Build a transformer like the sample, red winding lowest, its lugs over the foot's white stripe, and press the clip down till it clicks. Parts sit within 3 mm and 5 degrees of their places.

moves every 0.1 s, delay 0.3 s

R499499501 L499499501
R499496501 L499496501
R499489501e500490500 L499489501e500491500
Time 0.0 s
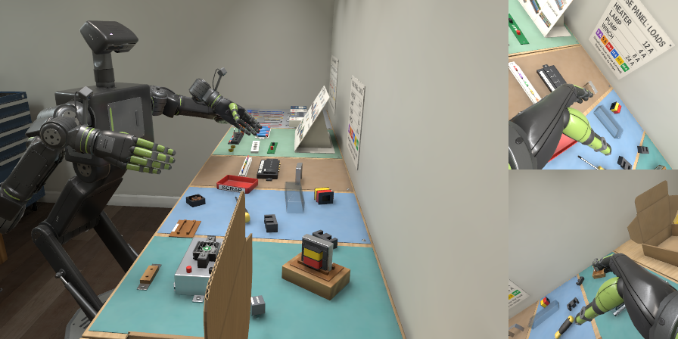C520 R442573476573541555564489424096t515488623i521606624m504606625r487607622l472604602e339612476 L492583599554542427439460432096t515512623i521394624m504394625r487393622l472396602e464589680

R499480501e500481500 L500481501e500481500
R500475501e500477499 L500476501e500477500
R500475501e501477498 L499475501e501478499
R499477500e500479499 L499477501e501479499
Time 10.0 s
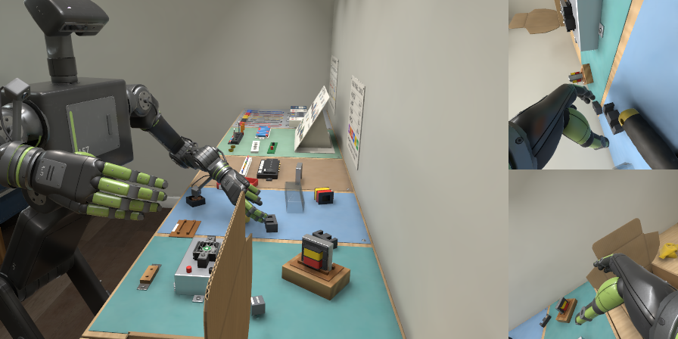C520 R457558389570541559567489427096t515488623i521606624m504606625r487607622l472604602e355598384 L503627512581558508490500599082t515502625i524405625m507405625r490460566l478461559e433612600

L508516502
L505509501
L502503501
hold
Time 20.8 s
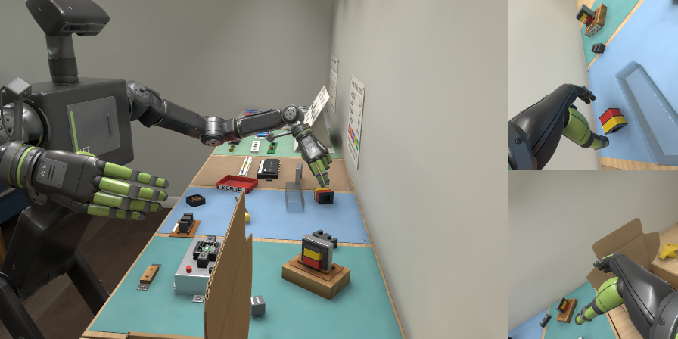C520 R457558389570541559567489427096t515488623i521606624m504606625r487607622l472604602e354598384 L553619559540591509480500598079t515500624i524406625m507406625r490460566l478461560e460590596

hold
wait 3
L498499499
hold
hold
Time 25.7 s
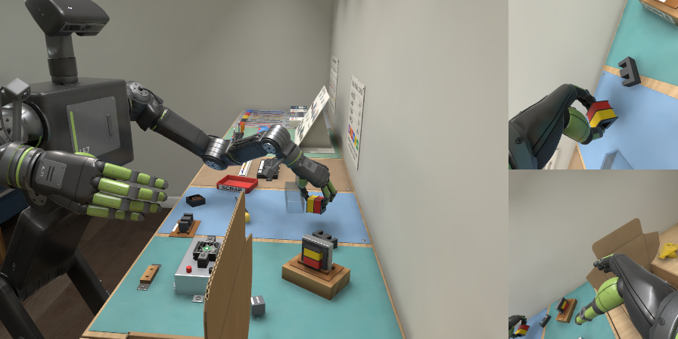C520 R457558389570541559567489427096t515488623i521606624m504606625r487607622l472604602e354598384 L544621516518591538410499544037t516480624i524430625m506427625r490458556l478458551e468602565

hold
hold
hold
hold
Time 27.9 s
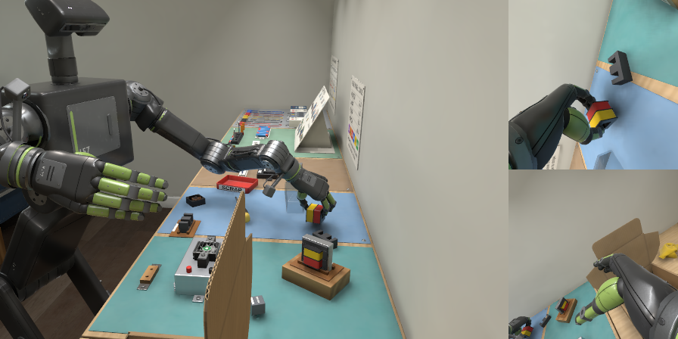C520 R457558389570541559567489427096t515488623i521606624m504606625r487607622l472604602e354598384 L544628515519585549409497541037t515480624i524430625m506427625r489458556l478458551e467603561

L499502500503500499500
L499503500
L499503501
L499503501
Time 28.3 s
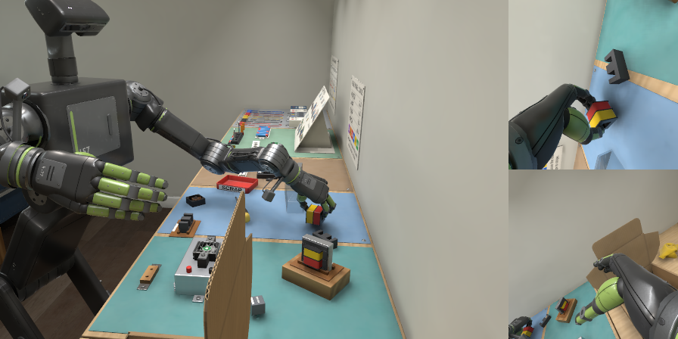C520 R457558389570541559567489427096t515488623i521606624m504606625r487607622l472604602e354598384 L544629515520583553409495541037t515480624i524430625m506427625r489458556l478458551e467603560

L499504501
L499504501
L499504501
L499504501
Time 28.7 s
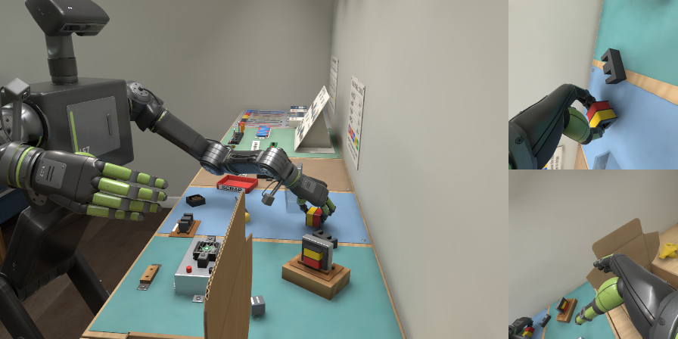C520 R457558389570541559567489427096t515488623i521606624m504606625r487607622l472604602e354598384 L544631515520582553409496541037t515480624i524430625m506427625r489458556l478458551e467604560

L500504501
L499498501
Li499506499m500513496r500499500
hold
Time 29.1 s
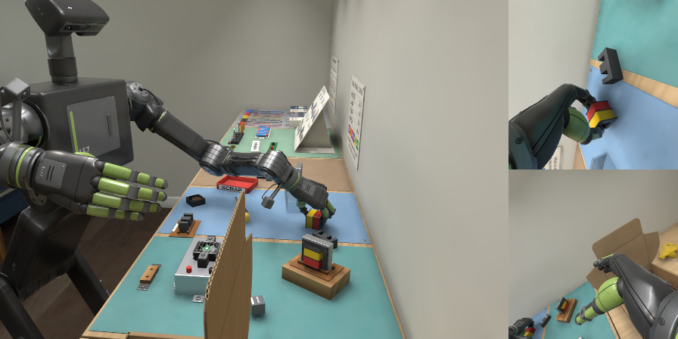C520 R457558389570540559567489427096t515488623i521606624m504606625r487607622l472604602e354598384 L544632515520582553409496541036t514480624i524431625m506427625r489458556l478458551e466604560

hold
hold
hold
Lt500487498i499504499m500508498
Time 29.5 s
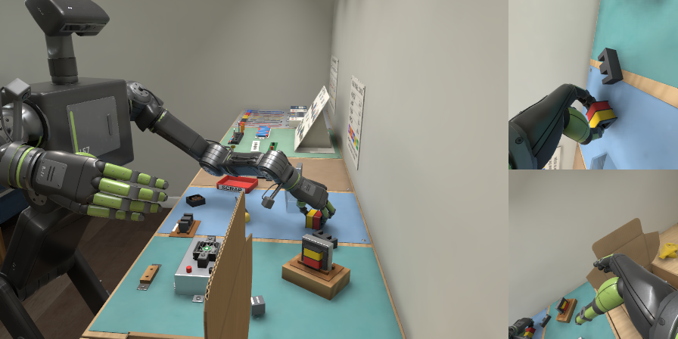C520 R457558389570541559567489427096t515488623i521606624m504606625r487607622l472604602e354598384 L544632515520582554409495541036t514480624i524431625m506427625r490457556l478458551e466604559

L500498501t500498500i500501500m500501500
Lt500502500i500498500m500498500
Lt500503500i500496500m500496500
Lt500507500i500490500m500493500r500501501l500501501
L499497501t500513500i500482500m500487500r500500503
L498490500t500510500i500486500m500490500r500501505l500501504
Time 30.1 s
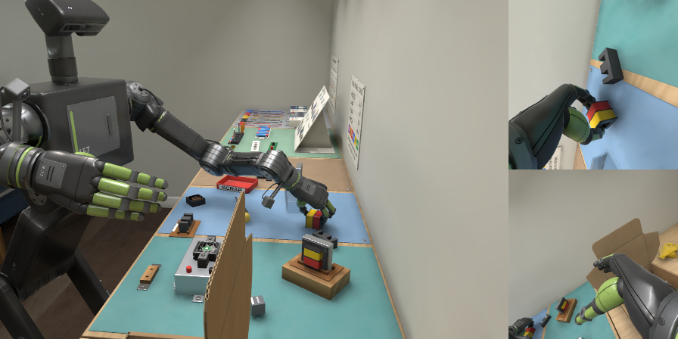C520 R457558389570541559567489427096t515488623i521606624m504606625r487607622l472604602e354598384 L544632515520582554409495541041t515482624i524429625m506425625r490457556l478458551e466604559

L498483498500501500500i500493500r501503505l501501503
L497483498500510500500m500499500r500502505l501501506
L496487500499519500500t501500500i500501500r500501505
L495490502499525500500l501500504
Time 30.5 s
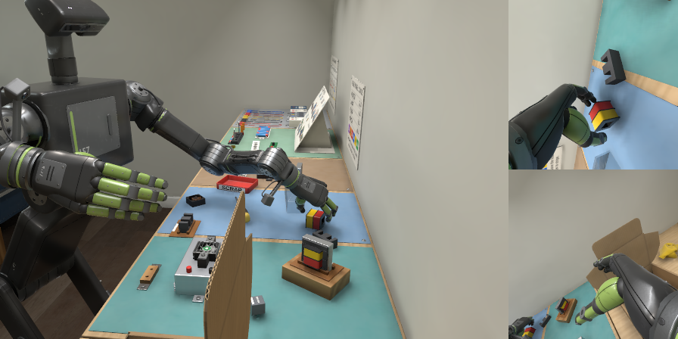C520 R457558389570541559567489427096t515488623i521606624m504606625r487607622l472604602e354598384 L544629515521582553409496542066t514494625i524412625m506413625r490458560l477460553e467604559

L495491503499528500500
L495491504499529500500
L495492505499530500500
L494493506498529500500
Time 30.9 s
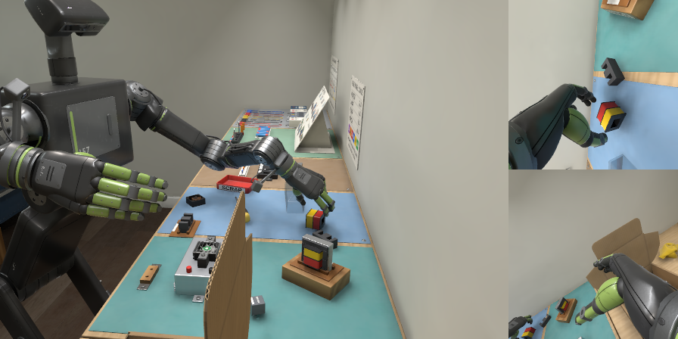C520 R457558389570540559567489427096t515488623i521606624m504606625r487607622l472604602e354598384 L542623514538582543429496571067t515494625i524413625m506412625r490460566l479461559e466602571

L494494508498529500500
L494495509499529501500
L494496510499529501500
L494498510499529500500
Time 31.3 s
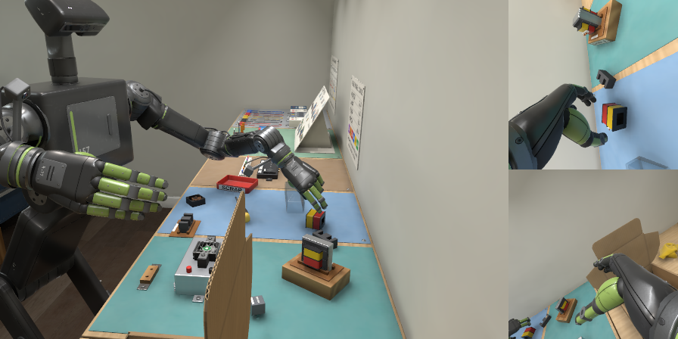C520 R457558389570541559567489427096t515488623i521606624m504606625r487607622l472604602e354598384 L541621515552582524462498592067t515494625i524413625m506412625r490460566l479460559e464599582

L494499510499529500500
L495501509499528501500
L496503508499525500500
L498506505499518500500
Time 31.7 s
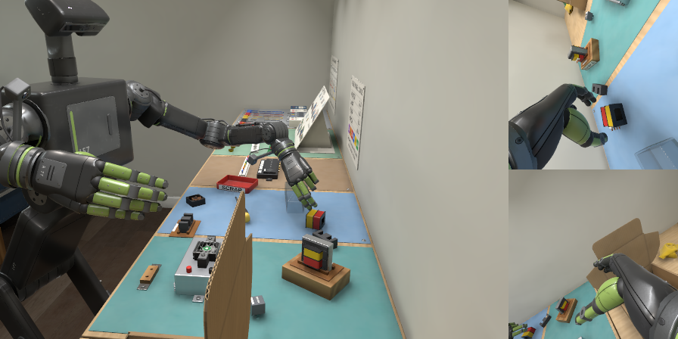C520 R457558389570541559567489427096t515488623i521606624m504606625r487607622l472604602e354598384 L539620518557582499505498600067t515494625i524413625m506412625r490460566l479460559e462592593

L500508502499512500500
L501506500500506500500
L500502500500502500500
L499500501
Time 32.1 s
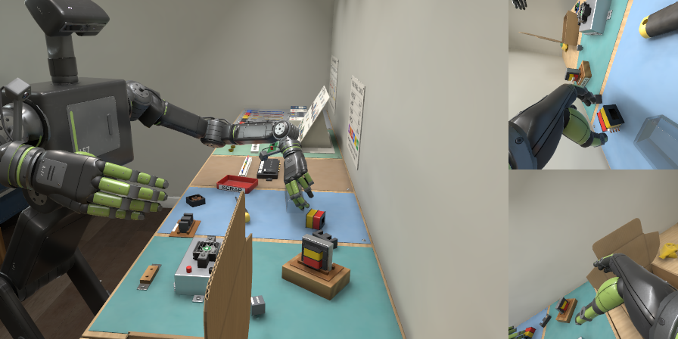C520 R457558389570541559567489427096t515488623i521606624m504606625r487607622l472604602e354598384 L538622520553582478538500593067t515494625i524413625m506412625r490460566l479460559e462591592

hold
hold
hold
L501507498500501500500
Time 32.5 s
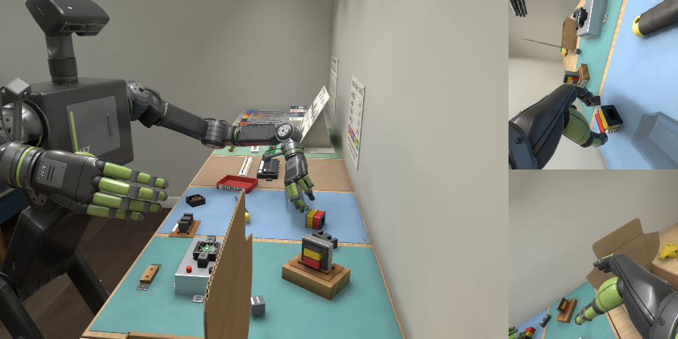C520 R457558389570541559567489427096t515488623i521606624m504606625r487607622l472604602e354598384 L538623520553582477539500592067t515494625i524413625m506412625r490460566l479460559e463592592

L502515497
L503520496501501500500
L504522497501501500500
L504517498500501500500
L502510499
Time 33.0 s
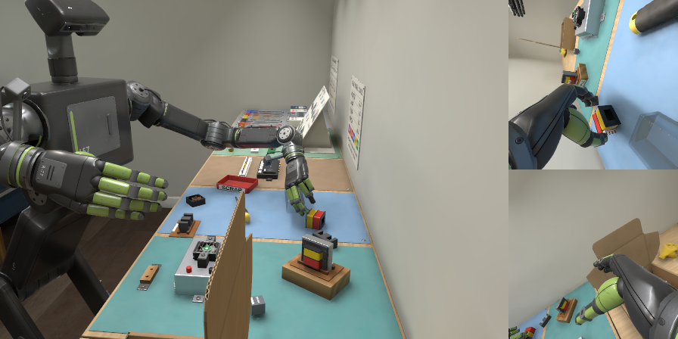C520 R457558389570541559567489427096t515488623i521606624m504606625r487607622l472604602e354598384 L539627519552582477540500592067t515494625i524413625m506412625r490460566l479460559e463593590

L500503500
hold
hold
hold
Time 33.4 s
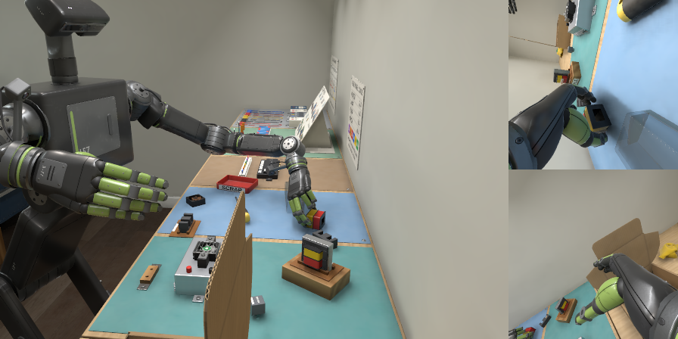C520 R457558389570541559567489427096t515488623i521606624m504606625r487607622l472604602e354598384 L540634517552582477541500591067t515494625i524413625m506412625r490460566l479460559e463596586

Lt500495500i500505500m500505500
hold
Li500505500m500505500
Lt500496500i500505500m500505500
Lt500496500i500505500m500505500
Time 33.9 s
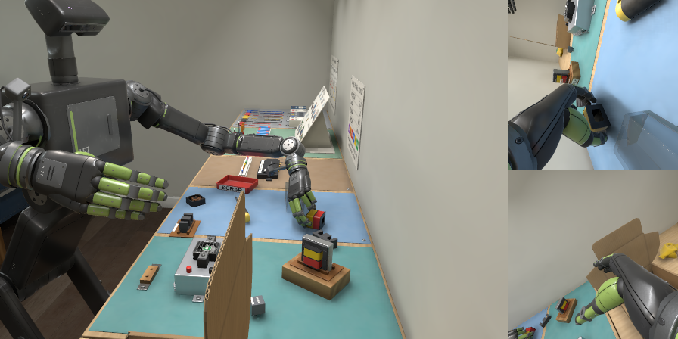C520 R457558389570541559567489427096t515488623i521606624m504606625r487607622l472604602e354598384 L540635518552582477541500591061t515492625i524415625m506415626r490460566l479460559e463596586

Lt500496500i500505500m500505500
Lt500496500i500505500m500505500
Lt500497500i500501500m500502500
Lt500488498i499504499m500504498r500500498l500500499
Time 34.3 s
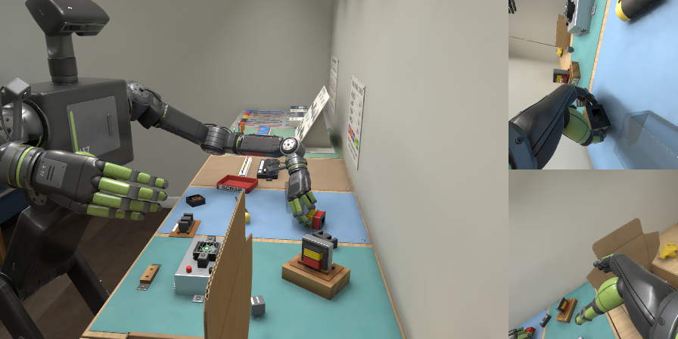C520 R457558389570541559567489427096t515488623i521606624m504606625r487607622l472604602e354598384 L540635518552582477541500591051t515487625i524421625m506421626r490460566l479460559e463596586

Lt501480497i499508499m500508498r500500497l500500497
L500494500t501478496i499510498m500510497r500500497
L499486500t501478496i499512498m500512497r500500497l501499498
L498475501r500500497l501499498
L494464502l501499498
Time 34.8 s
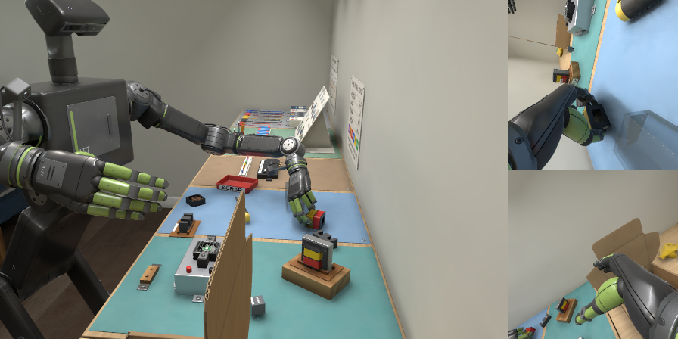C520 R457558389570541559567489427096t515488623i521606624m504606625r487607622l472604602e354598384 L540635518552582477541500591047t515485624i523423625m506423625r490460564l479460557e463596586

L488458503r500500497l500500498
L481456505
L477457506r500499497l500500498
L476460506
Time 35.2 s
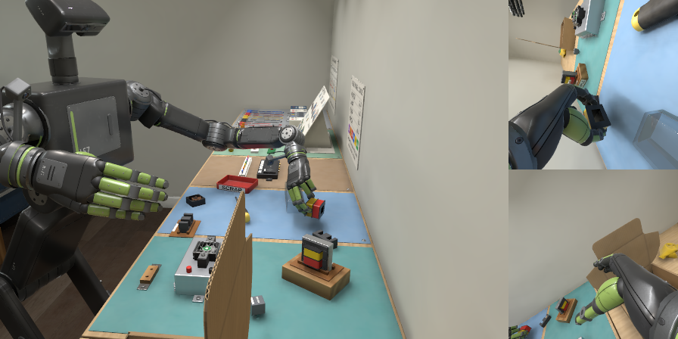C520 R457558389570541559567489427096t515488623i521606624m504606625r487607622l472604602e354598384 L538621518552582477541500591047t516485624i524423625m507423625r490460560l479459554e464591590

L478466505
L484474504r500499499l500499499
L491484503
L496492501
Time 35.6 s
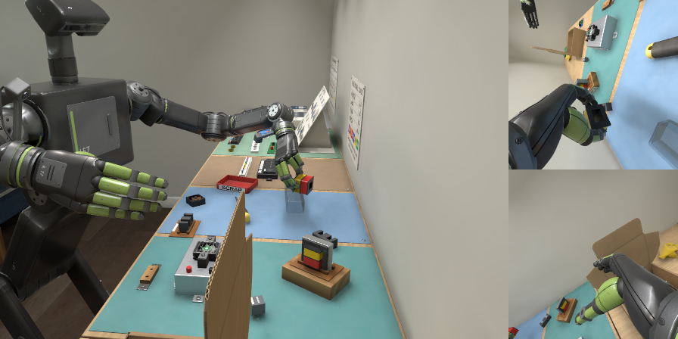C520 R457558389570541559568489427096t515488623i521606624m504606625r487607622l472604602e354598384 L529606520552582477541499591047t516485624i524423625m507423625r490459557l479459552e462586597

Lr499499499l500500499
hold
hold
hold
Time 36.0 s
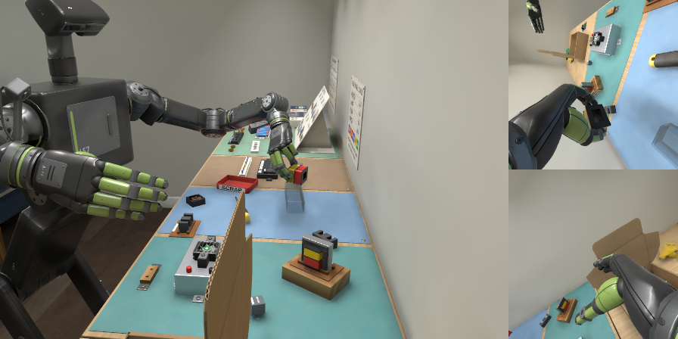C520 R457558389570541559567489427096t515488623i521606624m504606625r487607622l472604602e354598384 L526600521552582477541500591047t516485624i524423625m507423625r490458557l478458552e461584600

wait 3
B499498505
B495490518
L498498500 B490480535
B486472550
B485468559
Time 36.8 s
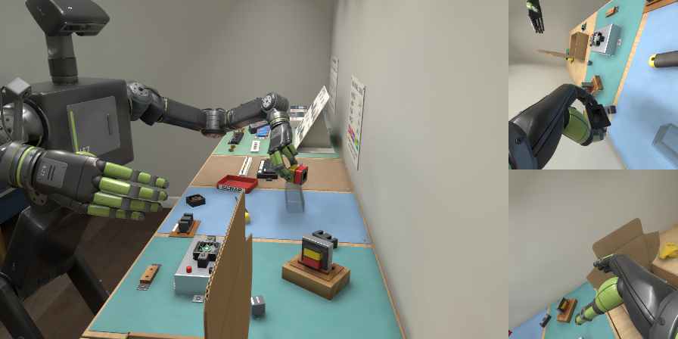C520 R458558389570541559568489427096t515488623i521606624m504606625r487607622l472604602e355598384 L526600522552582477541500591047t516485624i524423625m507423625r489458556l478459551e461584600

B484467561
B485469556
B489476544
B493485528
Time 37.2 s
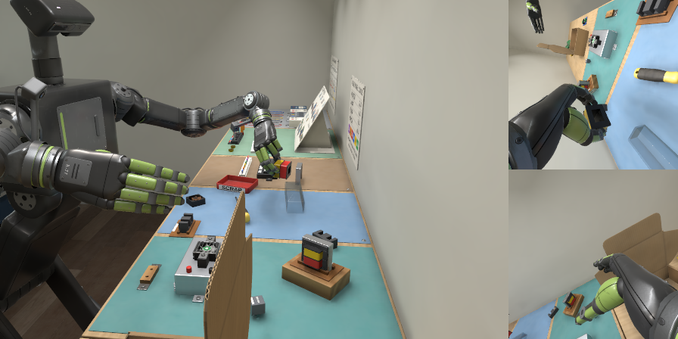C520 R463558393561540568577489437096t515488623i521606624m504606625r487607622l472604602e363598374 L513600534555582484528500596047t516485624i524423625m507423625r489458556l478459551e438584603

hold
hold
hold
hold
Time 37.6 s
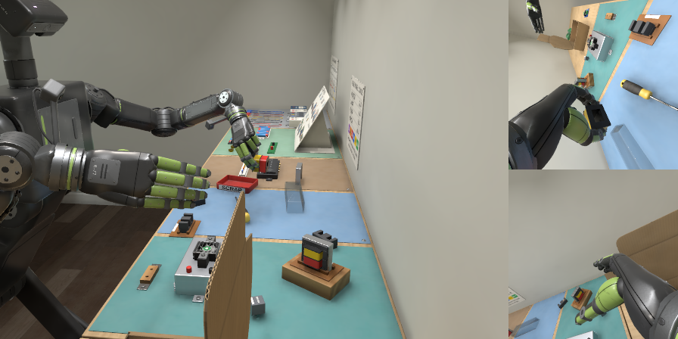C520 R469558397551540576585489448096t515488623i521606624m504606625r487607622l472604602e373598365 L499600543556582492515499599047t516485624i524423625m507423625r489458556l478459551e415584602

hold
hold
hold
hold
